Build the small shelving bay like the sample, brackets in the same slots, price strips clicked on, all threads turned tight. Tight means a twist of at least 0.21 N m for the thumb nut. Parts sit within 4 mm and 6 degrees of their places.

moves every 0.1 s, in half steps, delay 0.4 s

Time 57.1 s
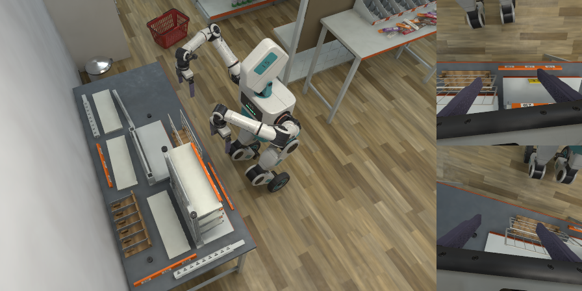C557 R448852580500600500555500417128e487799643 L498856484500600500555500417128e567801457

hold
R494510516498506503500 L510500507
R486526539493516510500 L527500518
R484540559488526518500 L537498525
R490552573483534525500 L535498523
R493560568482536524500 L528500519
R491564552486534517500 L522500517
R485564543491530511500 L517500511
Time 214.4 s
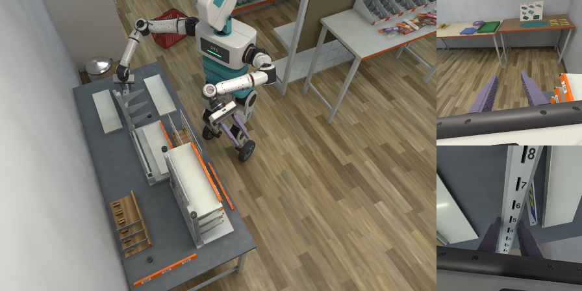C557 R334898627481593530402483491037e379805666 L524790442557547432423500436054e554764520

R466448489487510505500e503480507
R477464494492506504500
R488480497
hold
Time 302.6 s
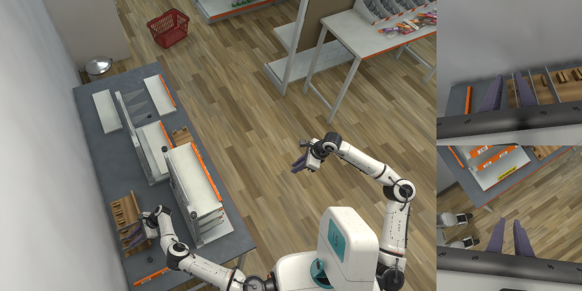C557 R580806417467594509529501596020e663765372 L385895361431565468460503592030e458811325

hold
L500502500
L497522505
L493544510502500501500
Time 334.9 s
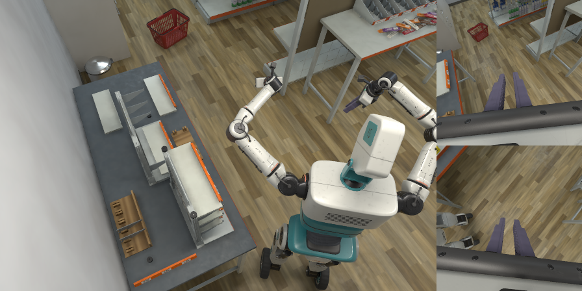C557 R658806497471594519557501582020e723765429 L559810555495564576600500507018e517775444

B441502469
B443502470
B445501471
B448501472
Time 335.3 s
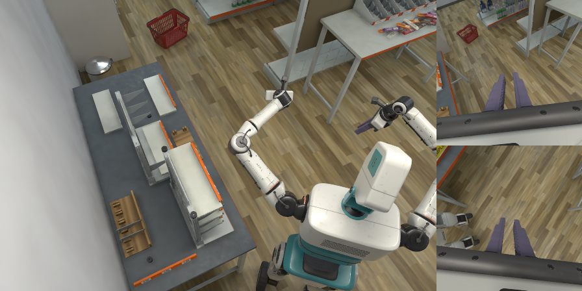C557 R663806469473594522564501577020e722765391 L570810536502564577600500497018e519775427

L500500500 B451501474
B454501476
B456501477
B459501479
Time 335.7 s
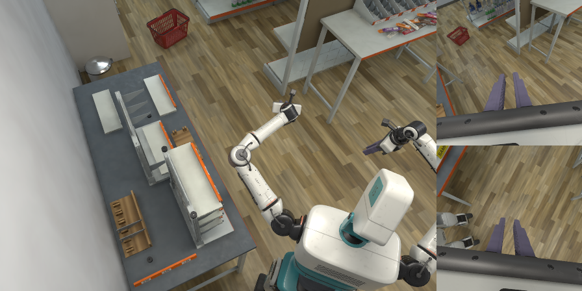C557 R666806436475594524572501569020e717765357 L581810513510564576599500487018e518775413

B462501480
B466501482
R498500503 L497502501 B469500483
B472500485
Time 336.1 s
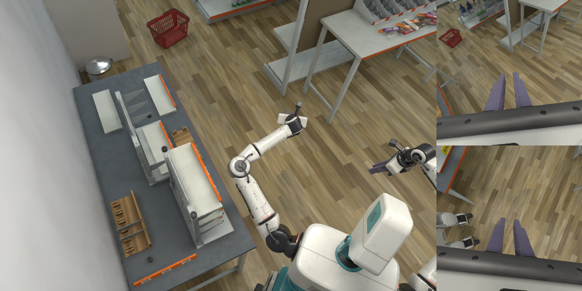C557 R666806413477594526577501564020e711765330 L587810496516564575598500479018e517775400

R500500500 B475500487
B478500489
B481500490
B485501492
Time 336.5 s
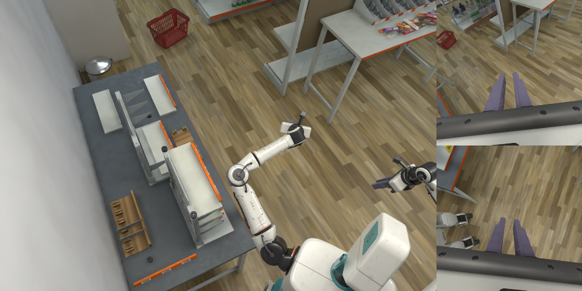C557 R665806396479594528581501559020e705765310 L591810483520564574596500473018e515775391

B489500494
B493500496
B496500498
B499500502
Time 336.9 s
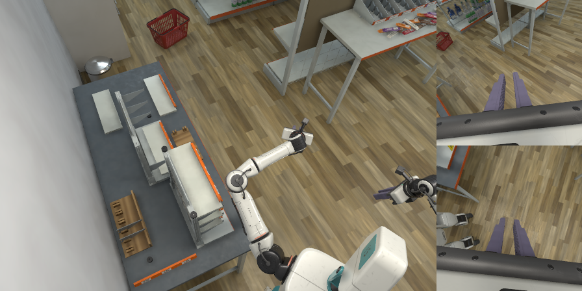C557 R664806384480594528583501556020e701765297 L593810474523564573595500470018e514775386

B500500510
B500500522
R499500502 L497500501 B500500535
L494500501 B500500546
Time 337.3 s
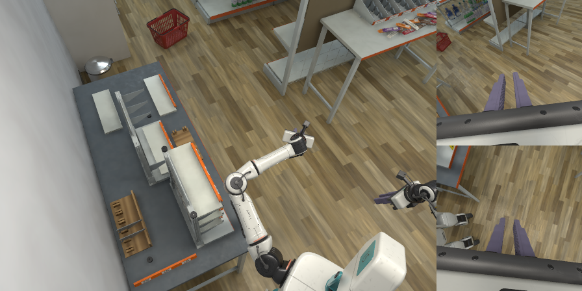C557 R663806380480594529584501555020e699765293 L593810471524564573595500469018e513775384

R497500501 B500500556
R497500501 B500500563
R497500501 L498500499 B500500569
B500500573
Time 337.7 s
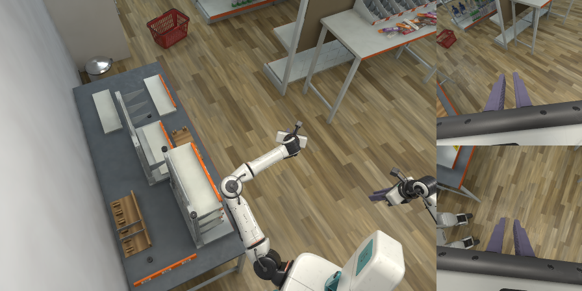C557 R657806385479594527580501560020e697765300 L581810471519564574597500475018e506775379

B500500575
B500500575
B500500572
B500500568
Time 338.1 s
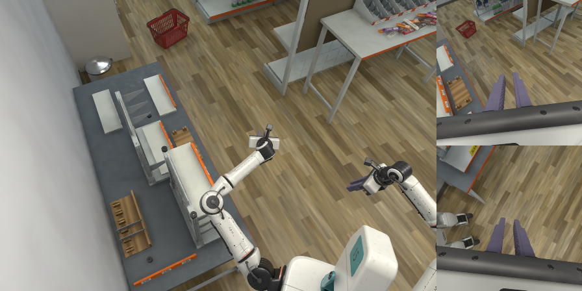C557 R634806396474594522567501574020e690765321 L544810467505564576600500493018e488775362

B500500561
B500500553
B500500543
L502500501 B500500532
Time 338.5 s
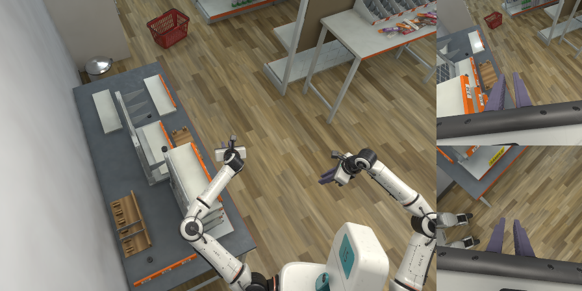C557 R605806404470594516549501587020e677765343 L501810451488564576599500516018e470776336

R503500499 B500500520
L503500502 B501500508
R504500501 B509500501
L503500502 B524500499
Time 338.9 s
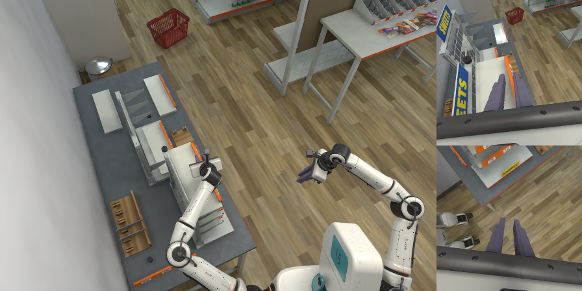C557 R585806405468594511535501594020e664765357 L474810436476564573595500531018e461776316

B539500499
B547500500
B545500500
B535500500
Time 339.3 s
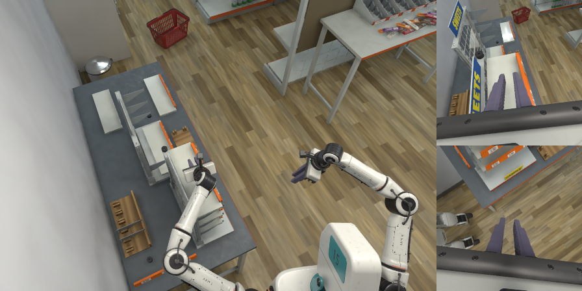C557 R578805405467594510530500595020e661765361 L467809431473564572593500536018e460775313

B519500500
hold
hold
hold
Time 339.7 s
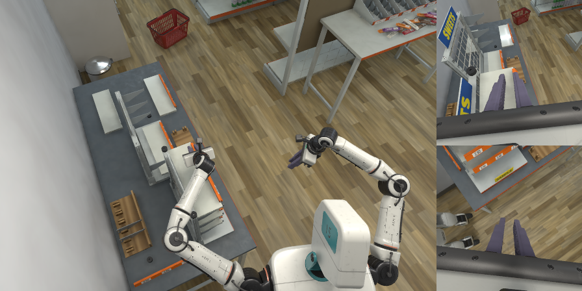C557 R577806425467594509530501595020e660765379 L465810451473564571593500536018e458775332

L499500502
R499502504
hold
hold
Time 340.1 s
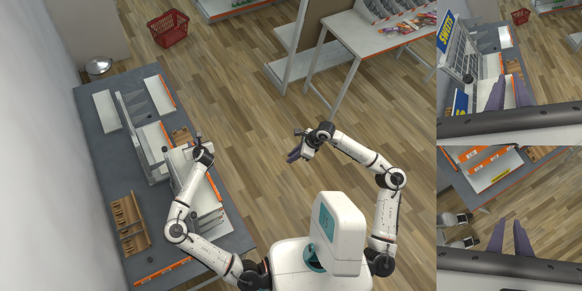C557 R576806429467594509530501595020e659765384 L465810456473564571593500536018e458775337

B501500500
B508500500
B517500500
B519500500
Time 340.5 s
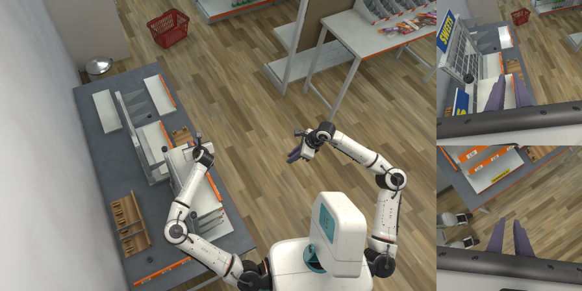C557 R576806429467594510530501595020e659765384 L465810455473564572593500536018e458775336

B511500500
hold
hold
hold
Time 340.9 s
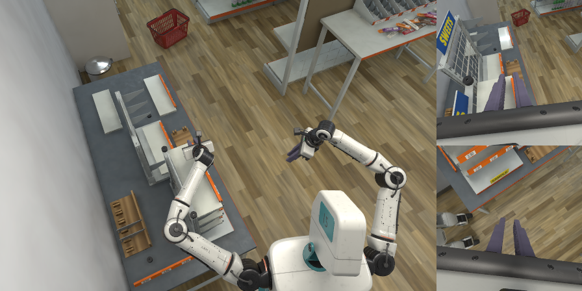C557 R576805432467594510530500595020e659765387 L464809458473564572593500536018e457775340

hold
hold
hold
hold
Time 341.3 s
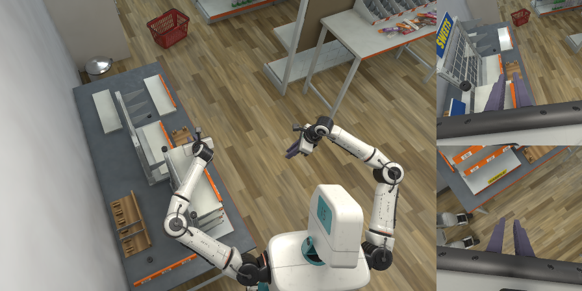C557 R576806435467594510530501595020e658765390 L464809461473564572593500536018e457775343

hold
hold
L478498485498492496500
L454492472494484491500
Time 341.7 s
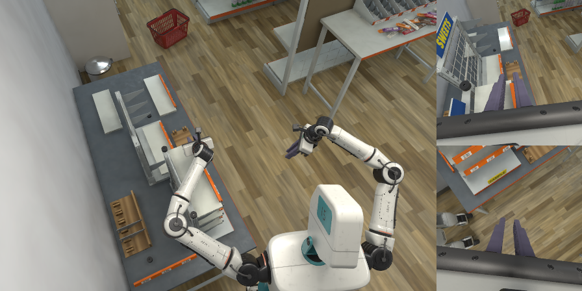C557 R576806435467594510530501595020e658765390 L464810461473564572593500536018e457775343

L431476463492476487500
L416464460490468486503
L407464459488464485500
L403474459490462486505
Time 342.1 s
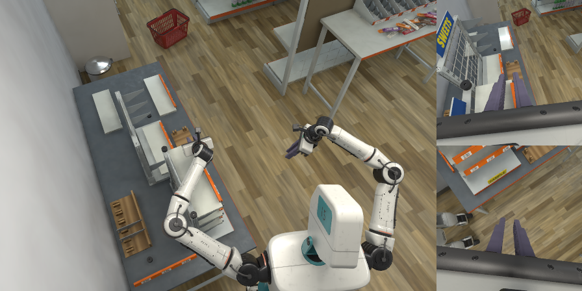C557 R576806435467594510530501595020e658765390 L462810460472565570592499538018e457775342

L398490458489460488500e512486508
L398504455491458489503e513486513
L400520455491458492500
L404534452493460493500
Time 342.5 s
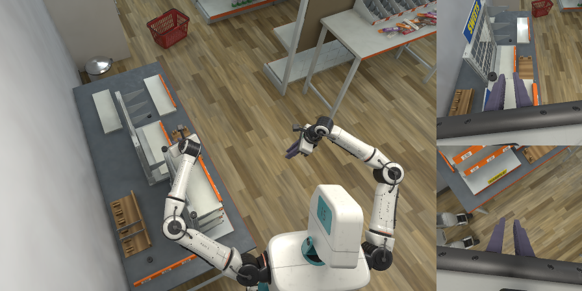C557 R575806435467594510530501595020e658765390 L447804453466572560583494555018e457774341

L411548450493460496500
L419558448493462496500
L428566446494464498500
L435572446496466499500
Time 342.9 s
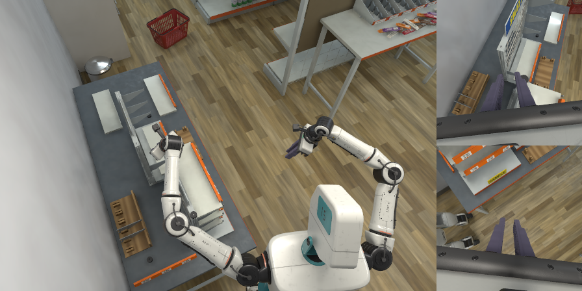C557 R576806435467594510530501595020e658765390 L422804442457581540559492580026e459772343

L440576445496468499500
L445578446496470499500
L452582446497472501500
L458584445496474502500
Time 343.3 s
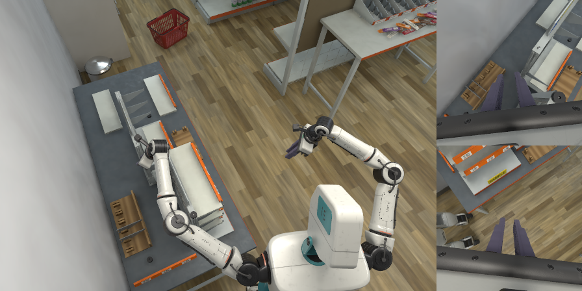C557 R576806435467594510530501595020e658765390 L404816430451584523533494594026e458776345

L463586444496476502500
L469586443496476502500
L470588441498476503500
L474588442498478503500
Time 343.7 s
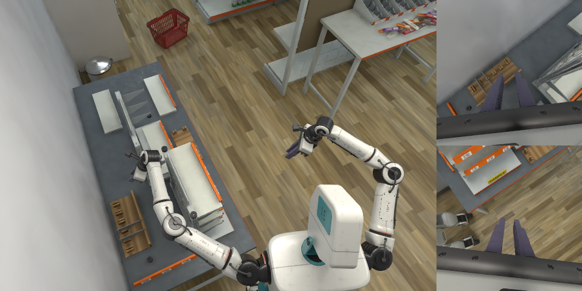C557 R576806435467594510530501595020e658765390 L392834418447585508510497599026e455783343

L479588442498480503500
L481588442498480503500
L486590442498480503500e493538488
L489590442499480504500
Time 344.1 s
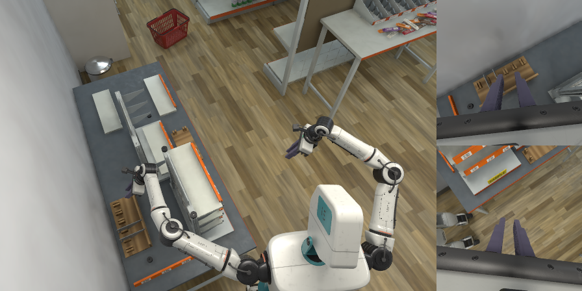C557 R576806435467594510530501595020e658765390 L384853406445584496492500600026e452790340

L489590442499482504500
L494588445498484503500
L499584448498484503500
L500576457501486503500
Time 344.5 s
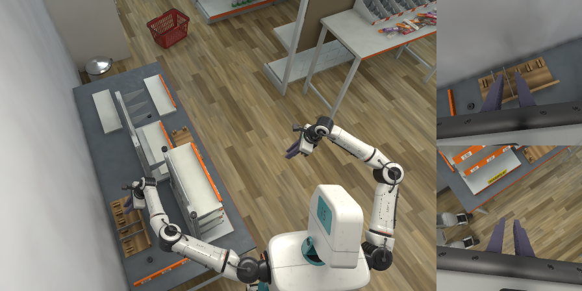C557 R576806435467594510530501595020e658765390 L380873393444582486476501597026e450798338

L500558468501490503500
L501540481499494502500
L502520494
L503506499
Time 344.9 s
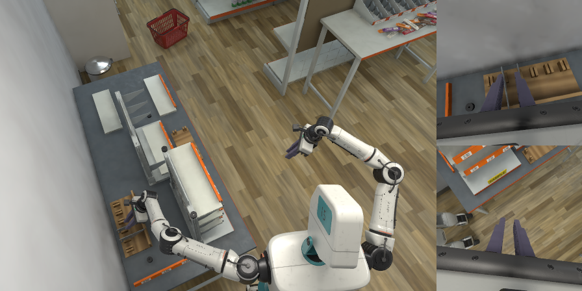C557 R576806435467594510530501595020e658765390 L378892380444580477463501593026e450806338

L500500500
hold
L500504500
L503522499502498501500
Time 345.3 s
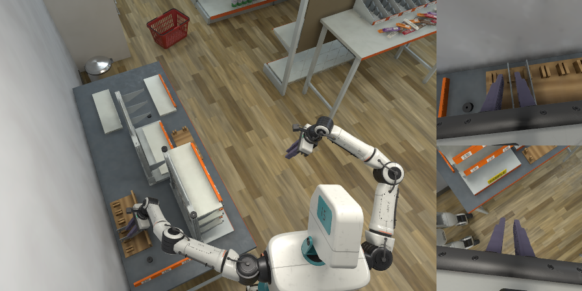C557 R576806435467594510530501595020e658765390 L378902376444579474458501591026e451810339

L501544498
L501554498
L502550501
L502540501
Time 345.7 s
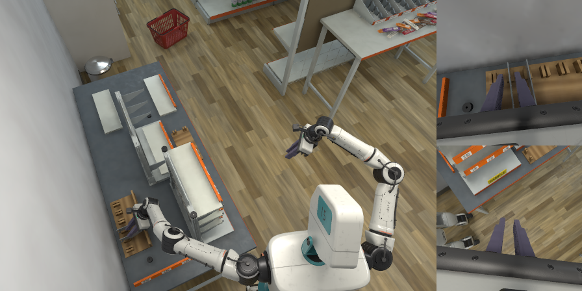C557 R576806435467594510530501595020e658765390 L378902376444579474458501591026e451810339

L500528500
L500514500
L500504500
hold
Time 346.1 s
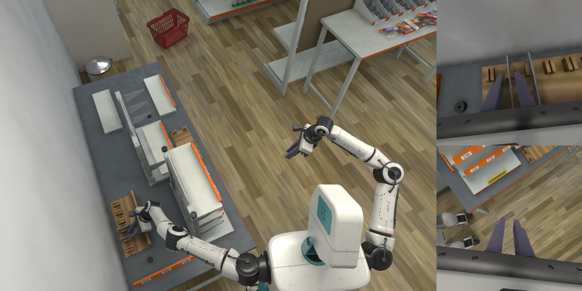C557 R575806435467594510530501595020e658765390 L379913375444579474457500590026e455818344

L500500500500500500474
hold
hold
hold
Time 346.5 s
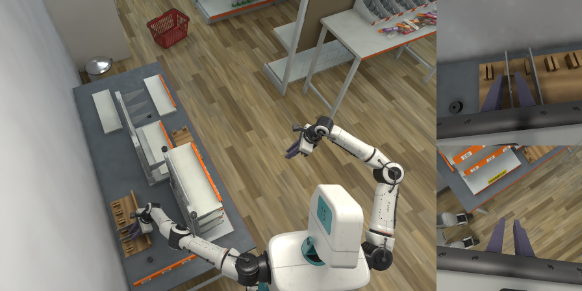C557 R576806435467594510530501595020e658765390 L379917375444579474458500591026e456821345

hold
hold
hold
hold
L498476499
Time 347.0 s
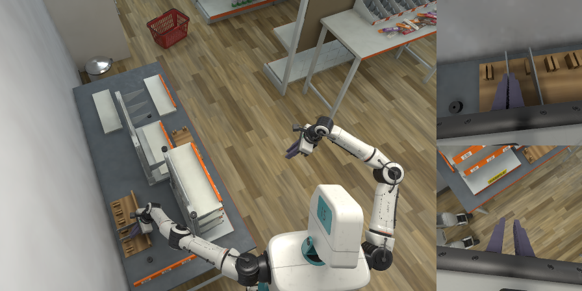C557 R576806435467594510530501595020e658765390 L379917375444579474458500591002e456821345

L499452497498500499500
L502432497498502499500
L507420497498504499500
L508406498499504497500
L512396503499506497500
L516394506499508497500
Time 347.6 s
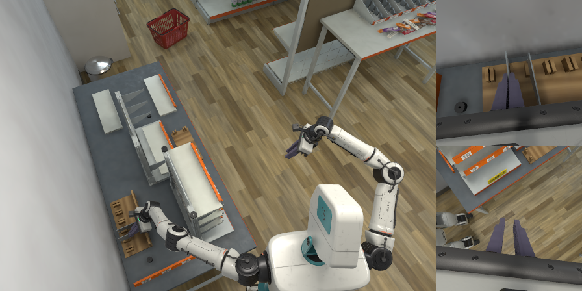C557 R575806435467594510530501595020e658765390 L379910375444579474458500591002e454817343

L522396507499510497500
L525396510498512496500
L527398513498512496500
L532400517499512497500
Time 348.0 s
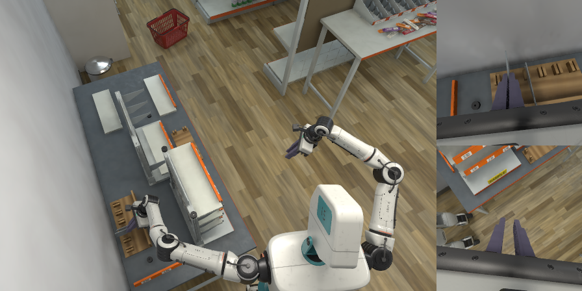C557 R575806435467594510530501595020e658765390 L381888376444580477462501593002e448804331

L537402517499514497500
L540404520499516497500
L543406522499516494500
L548408525499518494500
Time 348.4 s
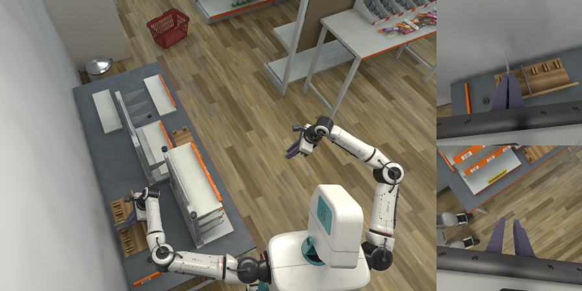C557 R576806435467594510530501595020e658765390 L387866378445581482471502596002e446799320

L551410527501518496500
L556412528499518497500e504476512
L560414529499520497500e504470515
L564418531501522496500
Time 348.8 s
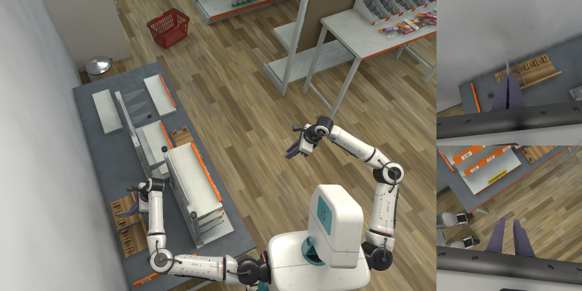C557 R575806435467594510530501595020e658765390 L396844382445583489483502599002e446797316

L566422530501522496500
L571426534502524497500
L576430534502524497500
L581434533501524496500e513458523
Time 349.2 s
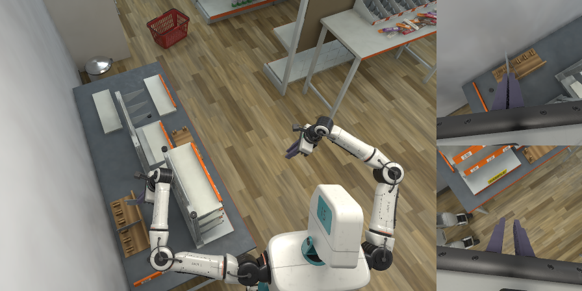C557 R576806435467594510530501595020e658765390 L409825389446584498499502600002e446793319

L584440533502524497500e515452520
L590446531501526498500e517454518
L594454532501528498500e518456519
L596462533502528497500e522452515
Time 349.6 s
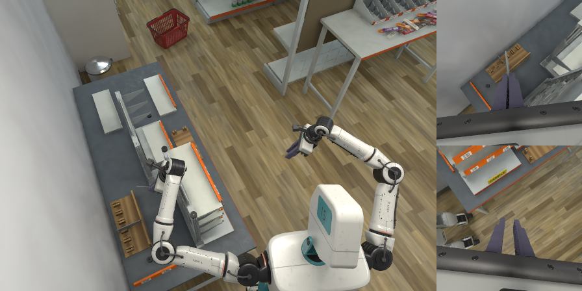C557 R576806435467594510530501595020e658765390 L425809396449586508517501599002e448786324

L600470531504526498500e524446507
L604478529504526498500e526448508
L606486528503526499500e523462516
L606496525503526499500e522472522
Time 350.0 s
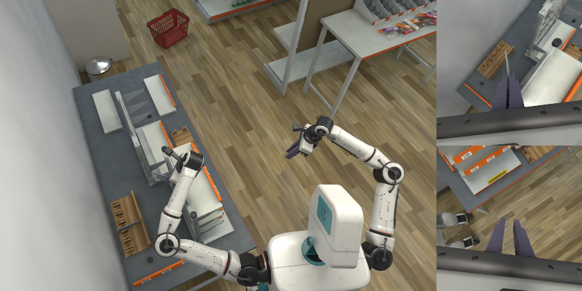C557 R576806435467594510530501595020e658765390 L445797403453586519537499593002e452776328

L607504524503526499500
L606512521503526499500
L606520518503524499500
L604526517504522501500
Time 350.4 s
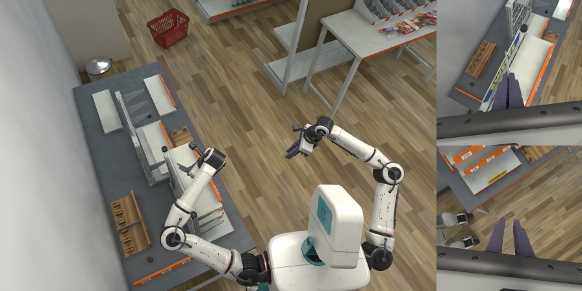C557 R576806435467594510530501595020e658765390 L468793409458586530554498584002e457765331

L603532516504522501500e529480532
L602538513503520502500
L600544509502520501500
L596548507502518501500
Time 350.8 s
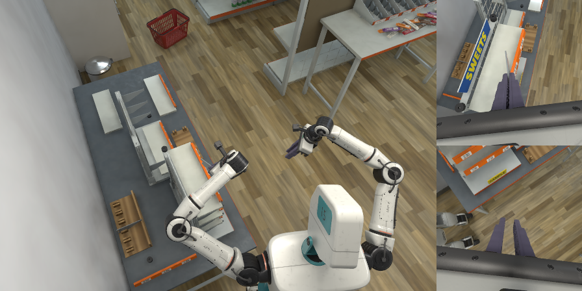C557 R576806435467594510530501595020e658765390 L492796413464585539569496572002e462761337

L595550506503518502500
L593554505503518502500e549490545
L592558504502516501500e554490546
L588562501502514501500e559500552
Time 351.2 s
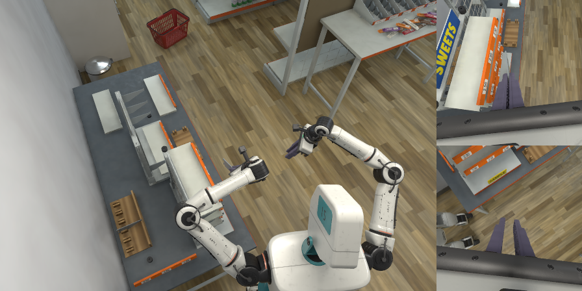C557 R576806435467594510530501595020e658765390 L514805416469583546579496561002e470757346

L587562500503514502500e560512557
L585564499502514504500
L583564498502514504500
L576560498501514503500
